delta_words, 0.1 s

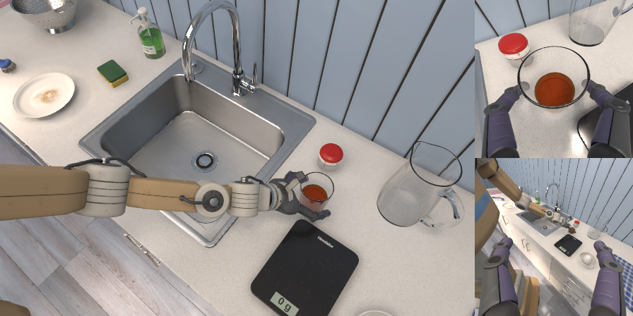R -12 361 -217, -5 34 94, 100 -5 7, 126, tips 0 -74 146, 0 74 147. L 157 766 373, 73 60 32, 40 0 -92, 88, tips 0 56 146, 0 -49 147. Camera 1725, -4 84 53, 100 4 0

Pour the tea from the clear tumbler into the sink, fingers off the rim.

R left 1 tipaway 0 L right 2 down 2 tipaway 0 close 16t500492500i500511500
